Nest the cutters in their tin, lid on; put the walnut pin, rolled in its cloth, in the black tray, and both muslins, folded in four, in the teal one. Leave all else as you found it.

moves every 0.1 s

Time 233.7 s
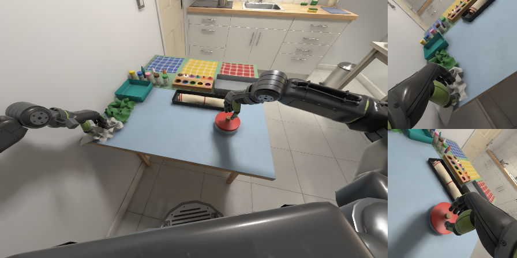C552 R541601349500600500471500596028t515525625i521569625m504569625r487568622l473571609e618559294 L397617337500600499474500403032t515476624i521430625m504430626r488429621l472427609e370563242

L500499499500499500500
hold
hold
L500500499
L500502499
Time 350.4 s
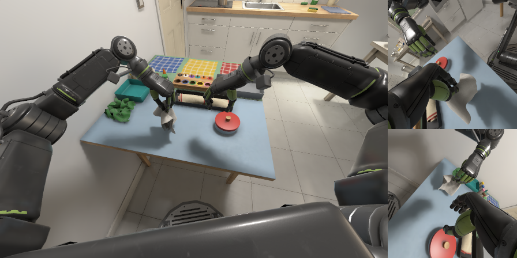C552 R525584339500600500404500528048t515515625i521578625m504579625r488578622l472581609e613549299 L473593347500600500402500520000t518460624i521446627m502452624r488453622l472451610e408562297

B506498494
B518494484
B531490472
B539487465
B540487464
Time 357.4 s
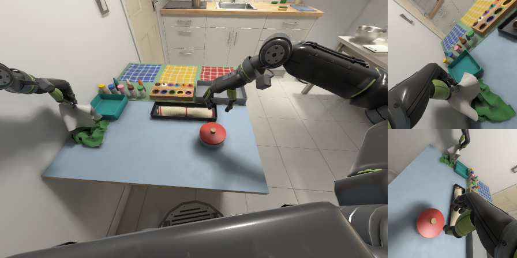C553 R523581332500600500404500528048t515515625i521578625m504579625r488578622l472581609e611547293 L376588342486599504494504400000t519459625i522446627m503456624r488453622l472451610e369555242

L501498499500500500500
hold
hold
hold
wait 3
L500500500
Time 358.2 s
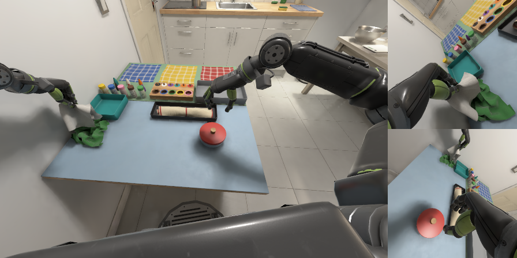C553 R523581332500600500404500528048t515515625i521578625m504579625r488578622l472581609e611547293 L376588342486599504494504400000t519459625i522446627m503456624r488453622l472451610e369555242

L500502500
L500504500
L500505501
L500507503500500499500
L501508504
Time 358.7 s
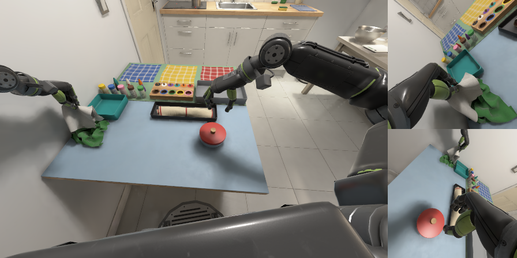C553 R523581332500600500404500528048t515515625i521578625m504579625r488578622l472581609e611547293 L375591343487599504494504400000t519459625i522446627m503456624r488453622l472451610e369556243

L501509505
L500510506
L500509507
L501507508
L501506510501500499500
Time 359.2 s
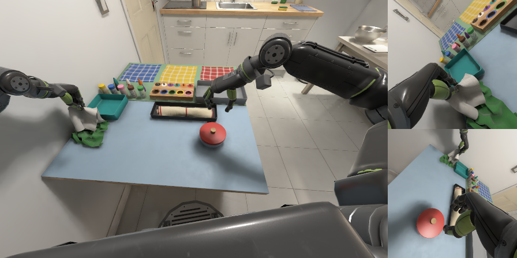C553 R523581332500600500404500528048t515515625i521578625m504579625r488578622l472581609e611547293 L375596347487599504494503400000t519459625i522446627m503456624r488453622l472451610e371558246

L501505511502500499500
L501504512503500500500
L501503512503500500500
L501503513503500500500
L501504513503500500500
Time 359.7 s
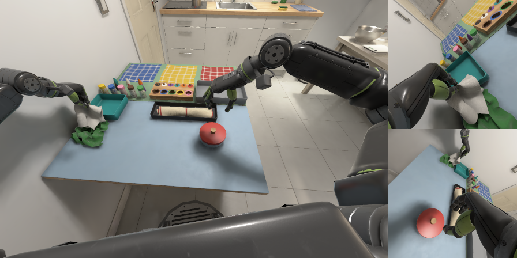C553 R523581332500600500404500528048t515515625i521578625m504579625r488578622l472581609e611547292 L375599354488599508494508400000t519459625i522446627m503456624r488453622l472451610e373560251

L501504513503500499500
L502504512504500499500
L502504512504500500500e504502508
L502505511504500500500e504502509
L501505511504500499500e504504507
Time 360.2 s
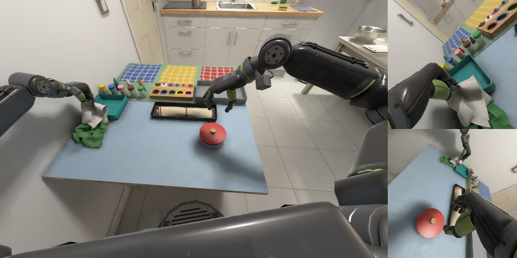C553 R523582332500600500404500528048t515515625i521578625m504579625r488578622l472581609e611547292 L376603362489598515494515401000t519459625i522446627m503456624r488453622l472451610e375562255

L501506511504500499500e504504507
L502505511504500499500
L502504512504499500500
L501505511504499500500
L501505511505500499500
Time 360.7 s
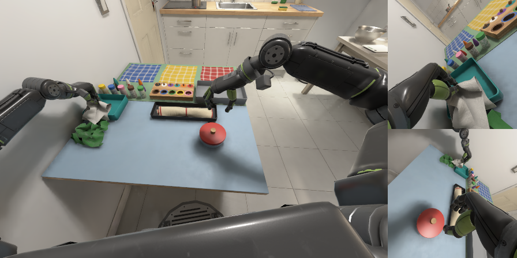C553 R523582332500600500404500528048t515515625i521578625m504579625r488578622l472581609e611547292 L376606369490597522494521402000t519459625i522446627m503456624r488453622l472451610e377564259

L501505511505500499500
L502506511504500500500
L502506511504500500500
L501506511505500499500
L501507510505500499500
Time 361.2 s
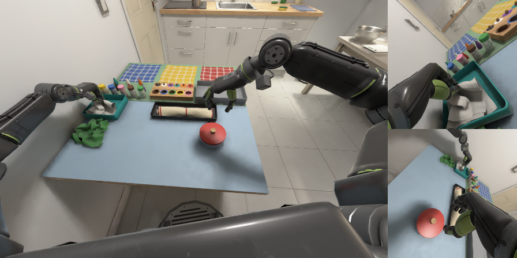C553 R523582332500600500404500528048t515515625i521578625m504579625r488578622l472581609e611547292 L376611376492595530494530405000t519459625i522446627m503456624r488453622l472451610e380568263

L501507510504500500500
L502507511504500500500
L502507510504500499500
L502507509504500499500
L501507509504500500500
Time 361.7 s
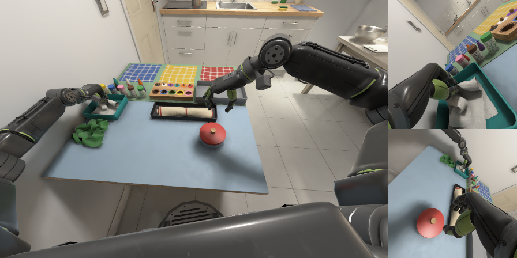C553 R523582332500600500404500528048t515515625i521578625m504579625r488578622l472581609e611547292 L377615382493593537495537407000t519459624i522446627m503456624r488453622l472451610e384572267

L501508509504500500500
L501509509503500499500
L501509507503500499500
L501507506
L501505504502500500500
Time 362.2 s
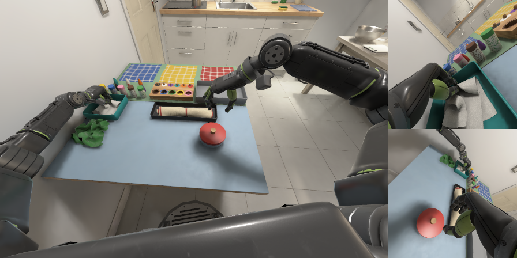C553 R523582332500600500404500528048t515515625i521578625m504579625r488578622l472581609e611547292 L377620387494591542495541409000t519459624i522446627m503456624r488453622l472451610e389576271

L502504503
L501503502
L501501501501500500500
L500500500
hold
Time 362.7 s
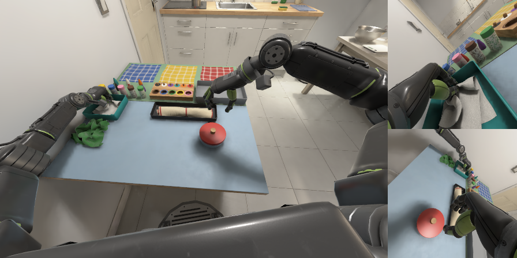C553 R523582332500600500404500528048t515515625i521578625m504579625r488578622l472581609e611547292 L377622388494590543495543410000t519459624i522446627m503456624r488453622l472451610e391577273

hold
L501498499i496527487m502507495
L501497499t500473486i497518492m501501498r499495501l499495500
L500497499t498496496i499501498m500487501r500490500l499488501
L500496499t497513500i500488500m500482502r499478502l499482501
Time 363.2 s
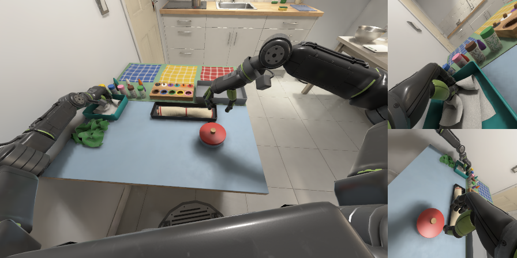C553 R523582332500600500404500528048t515515625i521578625m504579625r488578622l472581609e611547292 L377622388494590543495542410000t518458623i520443627m504453624r487449622l471446610e391577273

L500495499500500500500t496518501i501488498m500478502r500484500l501484499
Lt497519501i500487498m501483500r500489499l501490499
L501496498t499508501i500495499m501493500
L501496498t500501500i500499500
L500496499m500502500
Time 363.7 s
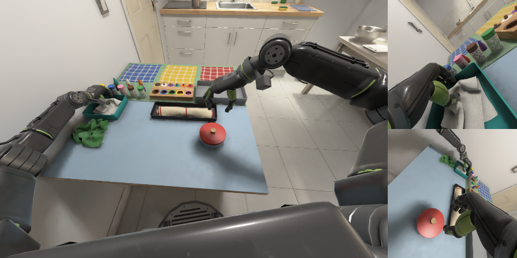C553 R523582332500600500404500528048t515515625i521578625m504579625r488578622l472581609e611547292 L377620388494590543495542410030t515475624i521431625m504431625r487432621l472430610e390576272

L501496499
L501496499
L501495499499500500500
L501493499498500500500
L501490499498500501500
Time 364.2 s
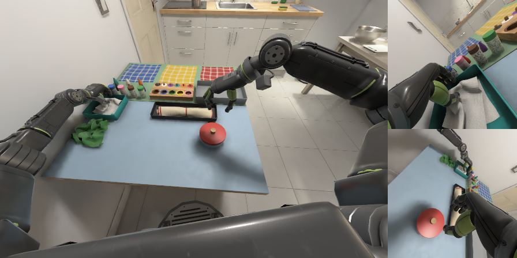C553 R523582332500600500404500528048t515515625i521578625m504579625r488578622l472581609e611547292 L377618388494591541495541409027t515474624i521432625m504432625r487431621l472430610e390575273

L501487498497500501500
L501486498496500500500
L500484497496500501500
L501482496495500501500
L501481494495500501500
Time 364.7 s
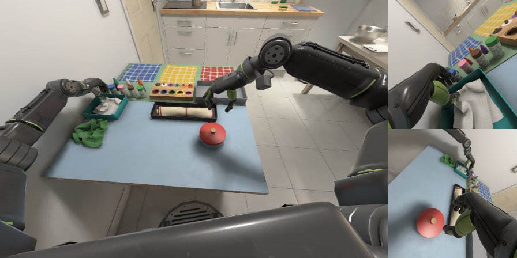C553 R523582332500600500404500528048t515515625i521578625m504579625r488578622l472581609e611547292 L377610387493594534494533406027t515474624i521432625m504432625r487431621l472430610e389570274

L501481493495500501500e496486500
L502483492495500501500e496487499
L503486492496500501500e496490499
L501489493497500500500e497492499
L501491494497500500500
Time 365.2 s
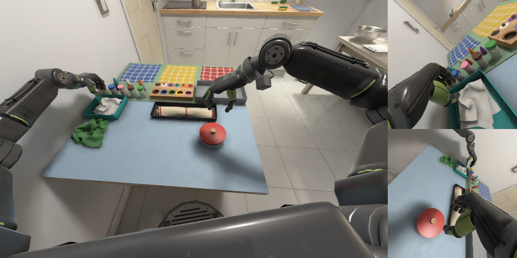C553 R523582332500600500404500528048t515515625i521578625m504579625r488578622l472581609e611547292 L378603384491596527494526404027t515474624i521432625m504432625r487431621l472430610e386564272

L502493495
L501495496
hold
hold
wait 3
L502498499
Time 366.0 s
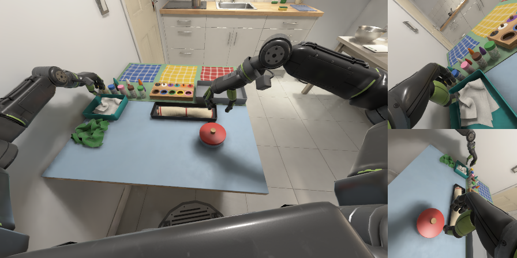C553 R523582332500600500404500528048t515515625i521578625m504579625r488578622l472581609e611547292 L378602382491596525494525403027t515474624i521432625m504432625r487431621l472430610e385562272

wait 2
L501499499
hold
Lt500496500i500504500m500504500r500505500l500506500
L501499498499500500500
L501500497498500501500t500496500i500504500m500505500r500505500l501506500
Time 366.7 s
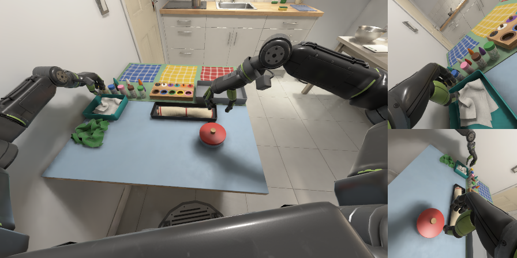C553 R523582332500600500404500528048t515515625i521578625m504579625r488578622l472581609e611547292 L378602382491597525494524403022t515472624i521435625m504435625r487435621l472434610e385562272

L501501496498500501500t500496500i500504500m500505500r500505500l501507500
L501502495497500501500i500504500m500505500r500505500l500506500
L500504493495500501500t500497500i500504500m500505500r500505500l500506500
L501505492495500501500t500496500i500505500m500505500r500505500l500506499
L502507490494500501500t500496500i500504500m500505500r500505500l500506500
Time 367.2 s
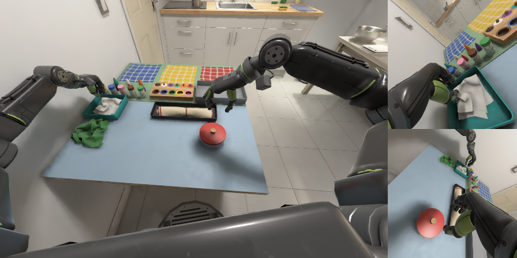C553 R523582332500600500404500528048t515515625i521578625m504579625r488578622l472581609e611547292 L379604380490598518494518402012t515467624i521440625m504442625r487441622l472442610e385562272

L502507489493500501500t500496500i500505500m500505500r500505500l500504500
L502507489493500501500t500496500i500505500m500505500r500505500
L502508489492500501500t500496500i500505500m500504500
L502508488492500501500t500496500i500505500
L502507489493500502500t500496500
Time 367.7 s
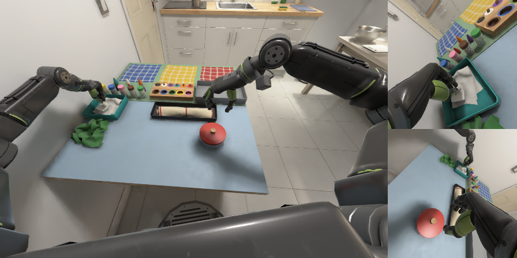C553 R523582332500600500404500528048t515515625i521578625m504579625r488578622l472581609e611547292 L379609374488599505494504400000t515461624i521447626m504449625r487448622l472447610e385562272

L501508489493500502500t500499500
L502508489493500501500t500494498i500504498m500502499
L502510490493500501500t501488496i499507497m500503499
L502511491495500501500t501489496
L502512491t500497499i499503499m500501500
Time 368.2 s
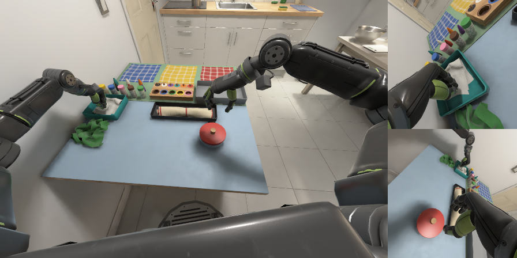C553 R523582332500600500404500528048t515515625i521578625m504579625r488578622l472581609e611547292 L380615367486599491494491401000t515458624i521449625m504451625r487449622l472447610e386562272

L501513492499500500500i500503499m500500499
L500513494
L501511496
L501509497
L501507498m500501500
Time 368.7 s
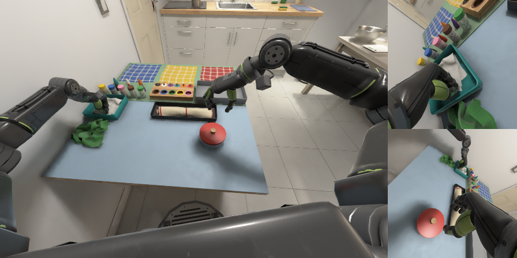C553 R523582332500600500404500528048t515515625i521578625m504579625r488578622l472581609e611547292 L380622365486598490494489401000t515459624i521449626m504450624r487449622l472447610e385565270

L501504499
L501502500
Lt501492497i499506498m500503499r500504500l500504500
L500499499t502487495i499509497m500504499
Lt502487495
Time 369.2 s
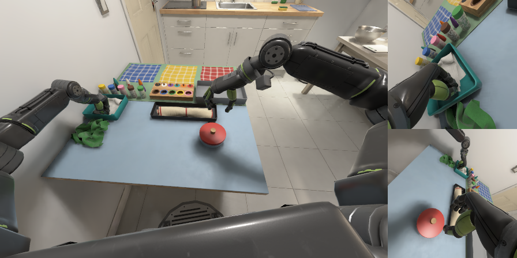C553 R523582332500600500404500528048t515515625i521578625m504579625r488578622l472581609e611547292 L380624365486599491494490401000t515458624i521449626m504451625r487452622l472450610e385566271

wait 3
Lm501503498
hold
hold
L501499499
L501500501
L502502503
hold
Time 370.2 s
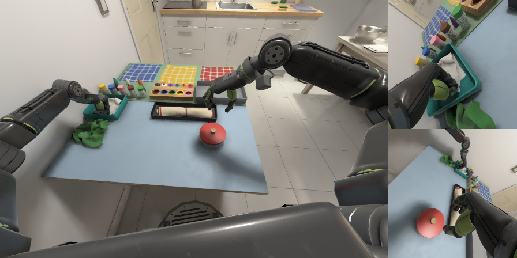C553 R523582332500600500404500528048t515515625i521578625m504579625r488578622l472581609e611547292 L381625366486599491494490401000t515457623i521450625m504452625r487453622l472451610e386567272

L501501500
hold
L501500500
hold
hold
hold
L501499499
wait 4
L501499499
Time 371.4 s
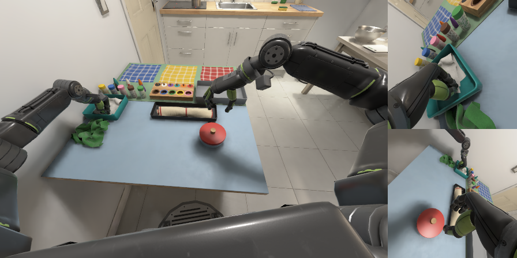C553 R523582332500600500404500528048t515515625i521578625m504579625r488578622l472581609e611547292 L381625366486599491494490401000t514457623i521450625m504452625r487453622l472451610e386567272

L502499499
L503499499
L505499499
L505499499
L506499499
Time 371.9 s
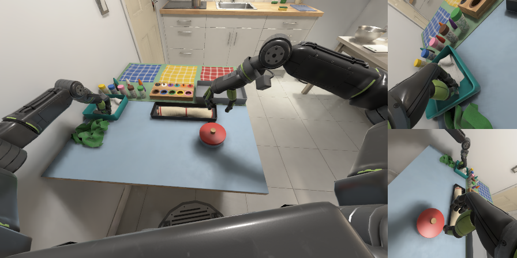C553 R523582332500600500404500528048t515515625i521578625m504579625r488578622l472581609e611547292 L382625366486598491494490401000t514457623i521450626m504452625r487453622l472451610e386567272

L507499499
L508499499
L508499499
L507499499
L506499499
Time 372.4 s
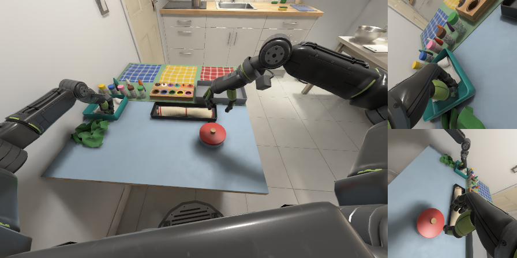C553 R523582332500600500404500528048t515515625i521578625m504579625r488578622l472581609e611547292 L386625366486598491494490401000t514457623i521450626m504452625r487453622l472451610e386567272

L505499499
L504500499
L503500499
hold
hold
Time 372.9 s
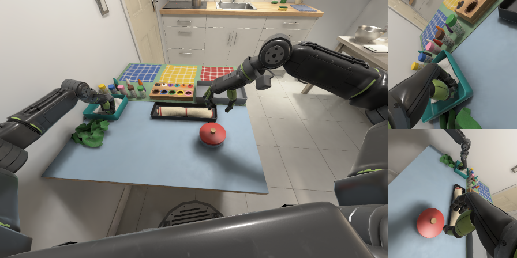C553 R523582332500600500404500528048t515515625i521578625m504579625r488578622l472581609e611547292 L388625366486599491494490401000t514457623i521450626m504452625r487453622l472451610e386567272

L501498499
L501496499t502493497i499503498m500499500r500496501l499496500
L501492500t501506500i500490501m500490501r500492500l499490501
L500489500t500516501i501484500m500485501r499481500l499478501
L499486500501500500500t500518501i500484500m500481502r500485500l501483500
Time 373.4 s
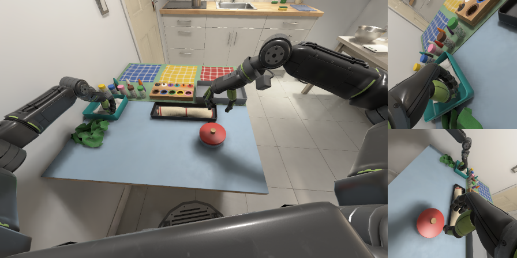C553 R523582332500600500404500528048t515515625i521578625m504579625r488578622l472581609e611547292 L388622366486599491494490401005t515462623i521442626m504443625r487444622l471440611e386566272

L497485500502500500500i500489499m500487500r501491499l501490499
L495483502504499500500r501493500l501495499
L494482504506499500500
L493481505507500500500
L493481506507500499500
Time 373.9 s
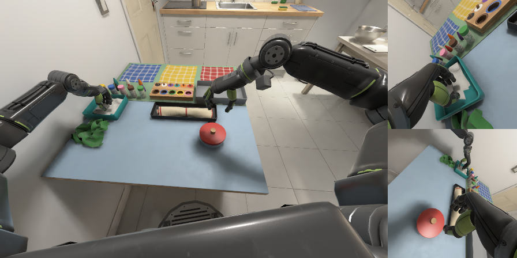C553 R523582332500600500404500528048t515515625i521578625m504579625r488578622l472581609e611547292 L386614368486599499494498400030t515475624i521431625m504430625r488430622l472428610e384564270

L493481506507500499500
L493481505507500500500
L494483505506500500500
L495485504505500500500
L496488503505500500500
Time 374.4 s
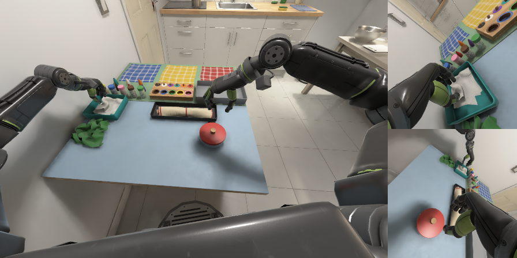C553 R523582332500600500404500528048t515515625i521578625m504579625r488578622l472581609e611547292 L382604373486598511494511401030t515475624i521431625m504430625r488430622l472428610e382562268

L496490502504500500500
L497493501
L499495501502500500500
L501497500
hold
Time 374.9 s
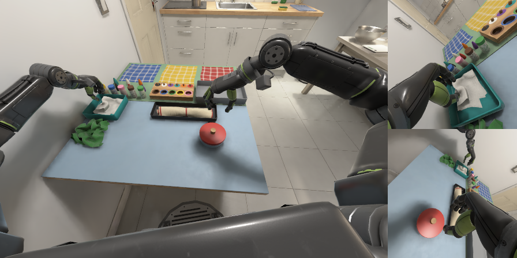C553 R523582332500600500404500528048t515515625i521578625m504579625r488578622l472581609e611547292 L380602373486598515494514401030t515475624i521431625m504430625r488430622l472428610e382562267

hold
Lt500505500i500495500m500495500r500495500l500495500
L501500499
L501501500501499501500
L502502500502499502500
L502502501503500503500
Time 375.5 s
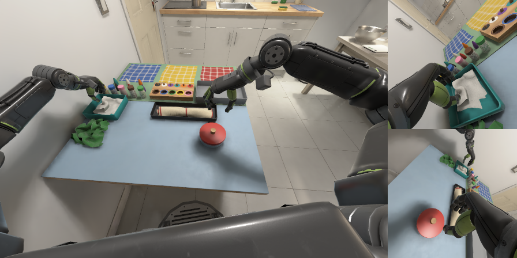C553 R523582332500600500404500528048t515515625i521578625m504579625r488578622l472581609e611547292 L381603374484597517495516401040t515480624i521426625m504425625r488425622l472423610e382562267

L501503501503499503500
L502504501503499503500
L502505501504499504500
L502506502504499504500
L502506502504498504500
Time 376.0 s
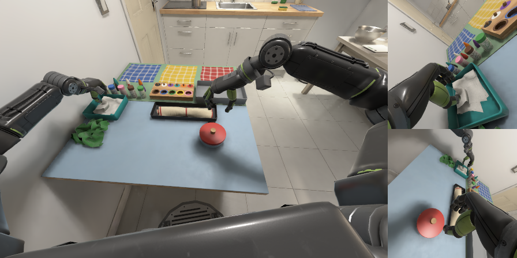C553 R523582332500600500404500528048t515515625i521578625m504579625r488578622l472581609e611547292 L381606375478595522495521402040t515480624i521426625m504425625r488425622l472423610e381565266

L502505502504498504500
L503505502504499504500e500501499
L503505502504499504500
L502504502504499505500
L502505502504499504500
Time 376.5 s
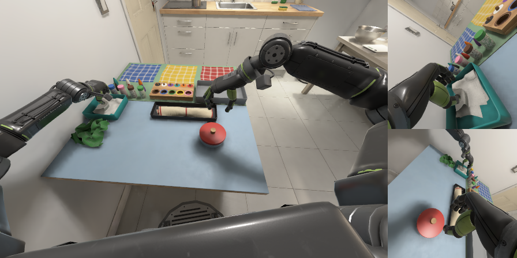C553 R523581332500600500404500528048t515515625i521578625m504579625r488578622l472581609e611547292 L382609377469591529495529404040t515480624i521426625m504425625r488425622l472423610e381566266

L502505502504499504500
L502506502504499504500
L503505502504499504500
L502505502504498504500
L501505501504498504500
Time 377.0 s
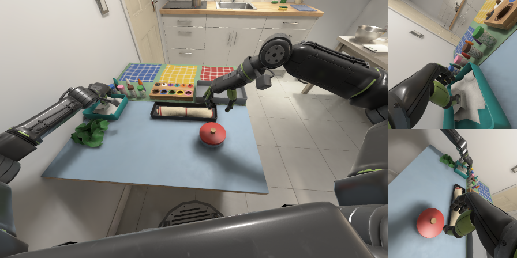C553 R523581332500600500404500528048t515515625i521578625m504579625r488578622l472581609e611547292 L383612379462586534495535407040t515480624i521426625m504425625r488425622l472423610e383570266

L498506501503499503500
L495506501502500502500
L492505500
L490505500
L488503500
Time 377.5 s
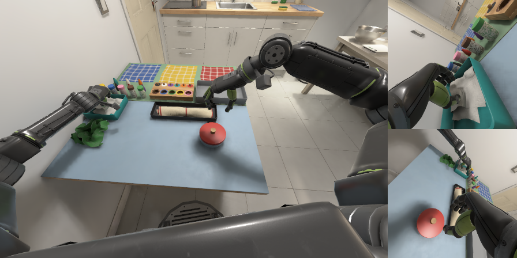C553 R523581332500600500404500528048t515515625i521578625m504579625r488578622l472581609e611547292 L379616380460584536495537407040t515480624i521426625m504425625r488425622l472423610e383573266

L488502500
L488502499
L488503499
L488504499
L489505500
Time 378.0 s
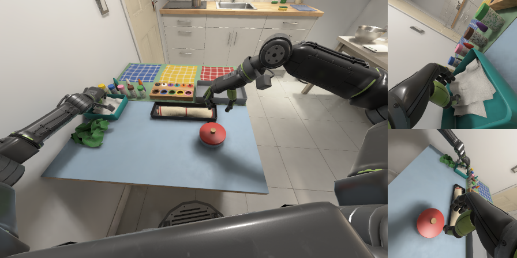C553 R523581332500600500404500528048t515515625i521578625m504579625r488578622l472581609e611547292 L372618380460584536495537407040t515480624i521426625m504425625r488425622l472423610e383573265

L491505500
L493504500
L495503499
L496502499
L497501499
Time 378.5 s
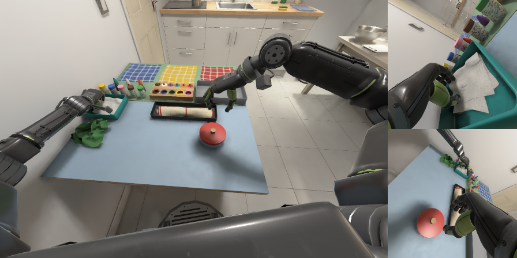C553 R523581332500600500404500528048t515515625i521578625m504579625r488578622l472581609e611547292 L368621380460584536495537407040t515480624i521426625m504425625r488425622l472423610e384574266

L498501500
hold
hold
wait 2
L500497499
L500495499
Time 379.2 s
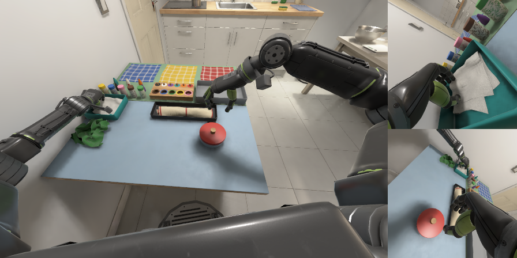C553 R523581332500600500404500528048t515515625i521578625m504579625r488578622l472581609e611547292 L368621380460584536495537407040t515480624i521426625m504425625r488425622l472423610e384574266

L501492499
L501489498
L502486498
L502485498
L505484496497501498500
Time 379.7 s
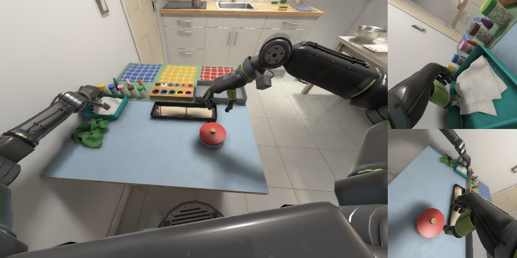C553 R523581332500600500404500528048t515515625i521578625m504579625r488578622l472581609e611547292 L369615380460584536495537407040t515480624i521426625m504425625r488425622l472423610e383571265

L508482494494502495500e495480501
L511482494494502494500
L511483493494502494500
L512483492493502494500
L512483493493502494500
